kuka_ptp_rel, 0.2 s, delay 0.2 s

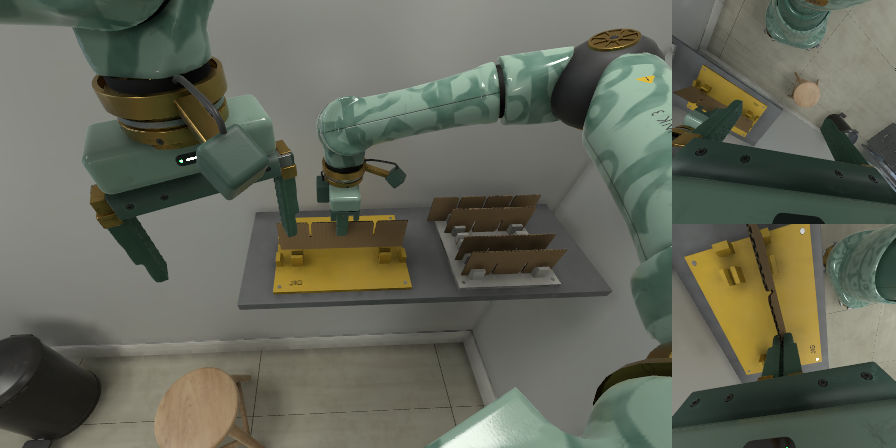R joints 106 42 -114 98 119 -84 11, 495 -223 116, 0 1 -100, -92 40 0, 2. L joints 126 9 -92 103 152 -105 125, 348 -26 327, 0 0 -100, 0 100 0, 110. Torso joints 346. Base. Camera 136 -35 544, 62 -31 -72, -44 -90 0

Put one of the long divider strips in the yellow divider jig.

R: PTP_REL {A1 -2.18, A2 -0.47, A3 -0.02, A4 -1.16, A5 -2.04, A6 1.66, A7 -0.76}
R: GRIP(0.0)
L: PTP_REL {A1 0.07, A2 -0.05, A3 0.02, A4 0.05, A5 0.02, A6 0.03, A7 0.08}
